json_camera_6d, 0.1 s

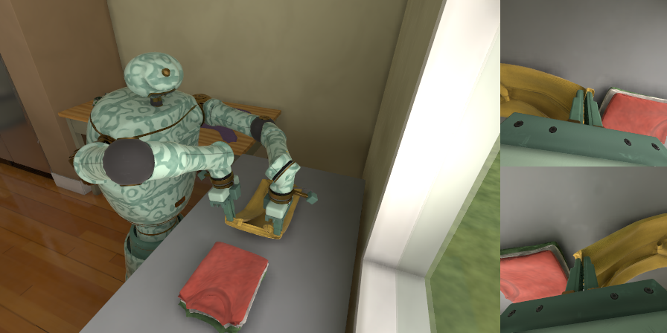R -61 156 886, 15 87 46, 39 -48 78, 4. L 83 188 839, 0 85 52, -40 48 -78, 4. Base. Camera 710, 0 -85 -53
{"right": {"position": [-0.061, 0.156, 0.886], "rotation": [-0.907, -0.064, 0.417, 0.394, -0.481, 0.783], "gripper": 0.004}, "left": {"position": [0.083, 0.188, 0.839], "rotation": [0.917, 0.212, -0.337, -0.398, 0.480, -0.782], "gripper": 0.004}, "base": [0.000, 0.000, 0.000]}

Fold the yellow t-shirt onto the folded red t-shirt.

{"right": {"position": [-0.062, 0.157, 0.885], "rotation": [-0.907, -0.066, 0.417, 0.394, -0.485, 0.781], "gripper": 0.003}, "left": {"position": [0.083, 0.189, 0.837], "rotation": [0.917, 0.211, -0.337, -0.398, 0.483, -0.780], "gripper": 0.002}, "base": [0.004, -0.040, 0.001]}
